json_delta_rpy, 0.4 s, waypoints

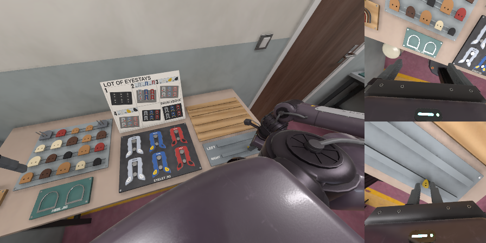R 167 -506 30, -1 0 -100, 35 -94 0, 23. L 445 361 274, 0 0 -100, 0 -100 0, 110. Base. Head -31 53. Camera 116 -40 632, 52 -32 -80, -52 -85 0

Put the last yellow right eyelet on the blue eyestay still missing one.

{"right": {"position": {"x": 0.7, "y": -0.2, "z": -9.3}, "rotation": {"roll": -0.2, "pitch": -0.4, "yaw": -0.5}}, "left": {"position": {"x": 0.2, "y": -0.1, "z": -0.1}, "rotation": {"roll": -0.1, "pitch": 0.1, "yaw": 0.0}}, "base": {"forward": 0.2, "left": 0.1, "turn_left": 0.0}}
